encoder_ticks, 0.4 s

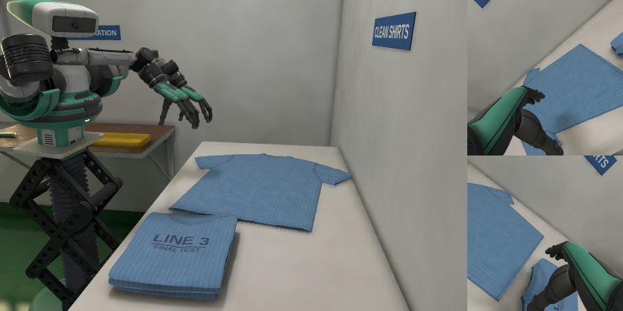R joints 122 44 -106 118 73 -74 77, 476 -90 318, 0 0 -100, 100 0 0, 96, tips 15 -12 123, 21 106 124, 4 106 125, -13 107 122, -28 104 102. L joints 118 73 -111 133 63 -69 66, 433 213 260, 0 -1 -100, -100 0 0, 96, tips 15 12 123, 21 -106 124, 4 -106 125, -13 -107 122, -28 -104 102. Torso joints 311. Base. Camera 864 -1146 589, -18 93 -32, 98 19 0
3431,2549,842,3388,2884,1209,2926,96,15,-12,123,21,106,124,4,106,125,-13,107,122,-28,104,102,3387,2882,786,3562,2770,1266,2795,96,15,12,123,21,-106,124,4,-106,125,-13,-107,122,-28,-104,102,311,0,0,2048

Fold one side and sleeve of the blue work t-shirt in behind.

3433,2553,843,3393,2884,1208,2926,96,15,-12,123,21,106,124,4,106,125,-13,107,122,-28,104,102,3389,2882,787,3566,2770,1262,2798,96,15,12,123,21,-106,124,4,-106,125,-13,-107,122,-28,-104,102,311,66,37,1958
